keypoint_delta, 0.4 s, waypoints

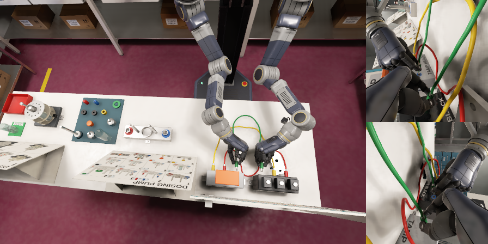R 138 888 122, -8 63 -78, 99 0 -10, 2, tips 15 36 124, 15 60 126, 7 45 62, -10 43 56, -22 42 51. L 247 891 112, -8 63 -77, 100 1 -9, 0, tips 15 -37 125, 15 -61 126, 7 -45 62, -10 -43 56, -22 -42 51. Base. Camera 1810, -10 94 33, 99 10 0

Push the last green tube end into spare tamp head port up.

R499503495503499500494499501t503510497i501490497m500500500r500500499l501500500 L500500494495500500503500499t503489497i502511497m500500500r500500500l501500500 B500500500
